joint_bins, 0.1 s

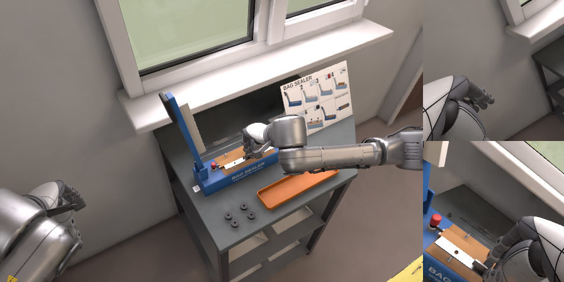R joints 30 36 -55 116 6 -85 71, 593 -138 823, 7 0 -100, 100 -5 7, 0, tips 18 44 134, 24 58 135, 7 58 134, -11 44 62. L joints 23 81 -33 130 51 -60 58, 562 366 971, -1 -9 -100, -100 6 0, 104, tips 9 10 133, 25 -112 135, 6 -113 135, -11 -113 131. Torso joints 731. Base. Camera 152 238 1506, 60 -32 -73, -52 -85 -5

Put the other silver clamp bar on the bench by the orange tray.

128 127 128 128 127 127 128 0 128 128 128 128 128 128 128 128 128 128 128 128 128 128 128 128 128 128 128 255 128 128 128 128 128 128 128 128 128 128 128 128 128 128 128 128
